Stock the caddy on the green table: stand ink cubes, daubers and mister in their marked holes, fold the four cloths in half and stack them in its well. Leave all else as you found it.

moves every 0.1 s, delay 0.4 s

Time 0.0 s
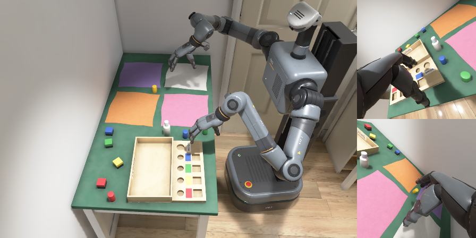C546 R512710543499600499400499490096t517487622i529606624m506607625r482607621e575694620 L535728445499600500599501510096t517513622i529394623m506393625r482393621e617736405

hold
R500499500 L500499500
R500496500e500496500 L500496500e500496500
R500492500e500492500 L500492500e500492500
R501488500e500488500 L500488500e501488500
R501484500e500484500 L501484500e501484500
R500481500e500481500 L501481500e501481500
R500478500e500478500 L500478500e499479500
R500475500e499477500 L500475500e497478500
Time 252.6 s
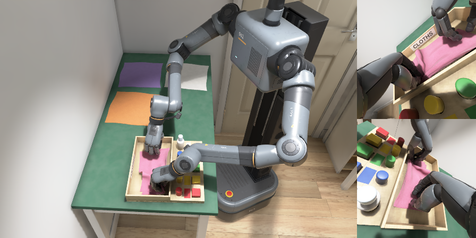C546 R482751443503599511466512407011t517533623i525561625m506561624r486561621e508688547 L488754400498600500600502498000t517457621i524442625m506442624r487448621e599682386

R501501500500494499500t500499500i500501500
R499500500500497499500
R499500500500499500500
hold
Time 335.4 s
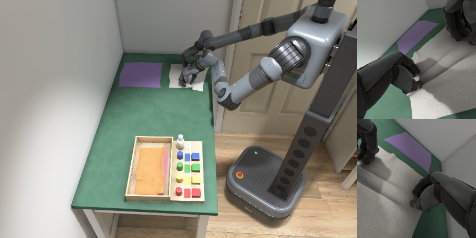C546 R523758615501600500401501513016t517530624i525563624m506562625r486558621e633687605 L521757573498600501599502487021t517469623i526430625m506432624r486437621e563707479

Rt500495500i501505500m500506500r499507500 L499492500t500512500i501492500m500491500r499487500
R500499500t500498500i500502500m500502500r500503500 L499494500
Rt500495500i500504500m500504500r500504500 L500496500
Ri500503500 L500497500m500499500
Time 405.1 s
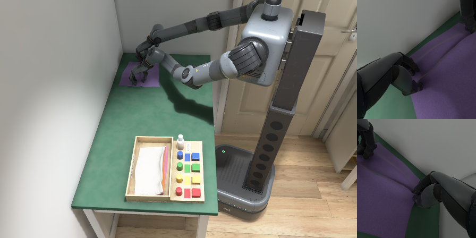C546 R451755625501600500400501503000t517546621i525558624m506557624r487553621e558679606 L449757577498600500600502498029t517472622i526426624m506426624r485430621e523694501

hold
Lt500504501i500502500r500498500
Lt499505501r500495500
hold
Lt500502500i500501500r500500499
Lt500498500i500503500m500501500r500503500
Lt500494499i500505499m500502500
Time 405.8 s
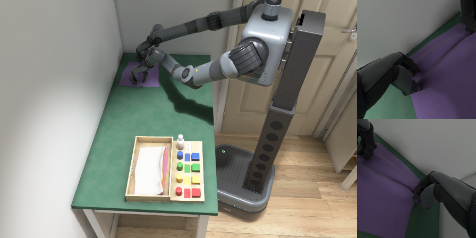C546 R452755625501600500400501503000t517546621i525558624m506557624r487553621e558679606 L449757577498600500600502498030t517473623i526426625m506428624r486433621e523694501

Lt500492498i500506499r500502500
Lt500493499m500502500
Lt500497500r500501500
Lt500501501i500504500r500501500
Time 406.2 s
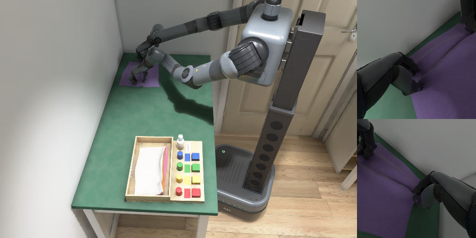C546 R452755624501600500400501503000t517546621i525558624m506557624r487553621e558679606 L449757577498600500600502498030t517474623i526426625m506428624r485431621e523694501

Lt500503501r500502500
Lt500503501
hold
Lt500502500r500501500
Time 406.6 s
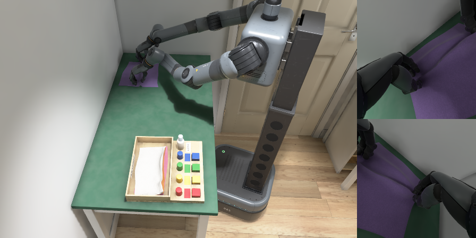C546 R452755624501600500400501503000t517546621i525558624m506557624r487553621e558679606 L449757577498600500600502498023t517468622i526427624m506430624r486433621e523694501

Lt500498500i499506500m500502500
L503505499t500494498i499508499m500503499
Lt501486496i499512498m500505499
L502506500t502484494i499516496m500506498r500501500
Lt502483493i498518495m500506498
Lt501489496i499515496r500502500
Lt501492497i499511497m500504499r500502500
Lt501493498i499510498r500503500
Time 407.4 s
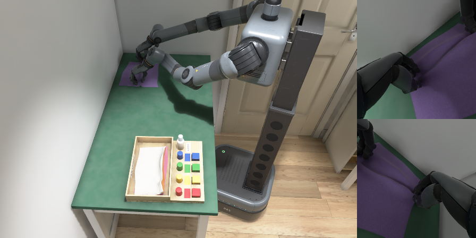C546 R451755625501600500400501503000t517546621i525558624m506557624r487553621e558679606 L449757577498600500600502498017t517463621i526427625m506433624r486435621e523695500

L502505499t500495498i499509498
Lt500497499i499508498m500504499r500503500
Lt500501501i500506499m500503500
Lt499504502i500504499m500501500
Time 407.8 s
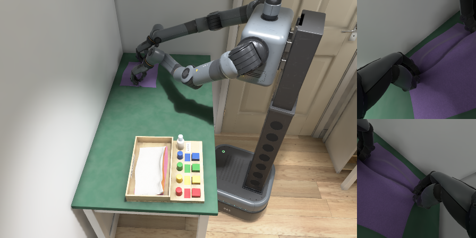C546 R452755625501600500400501503000t517546621i525558624m506557624r487553621e558679606 L449757577499600500600501498000t519452618i525437623m506437623r486437621e523694501

Lt499506503i500503500m500500501r500501500
Lt499507503i500502500r500501500
Lt499508503i500500501
Lr500501500
Lt500504501r500501500
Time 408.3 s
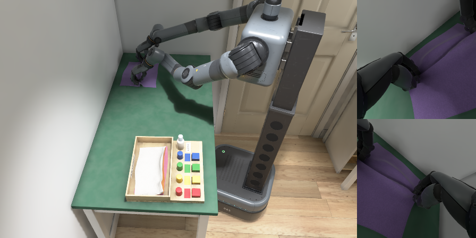C546 R452755625501600500400501503000t517546621i525558624m506557624r487553621e558679606 L449757577498600500600502497000t518454619i525438624m506439623r486440621e523694501

Lt499508502i500499501m500498501r500495500
Lt500505501i500502500m500501500r500497500
Lm500501500
L501506499r500503500
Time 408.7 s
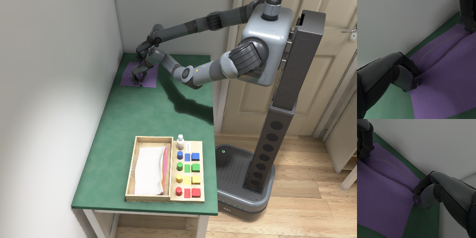C546 R452755625501600500400501503000t517546621i525558624m506557624r487553621e558679606 L450757577498600500600502497008t517462622i525437624m506438624r486441621e523694501

L502505499t501493498i500504499r500505500
L502505499t502484495i499508497m500503498
Lt502478492i499513496m500505498
Lt503476489i499517494m500507497
Lt503478489i499516494m500507497
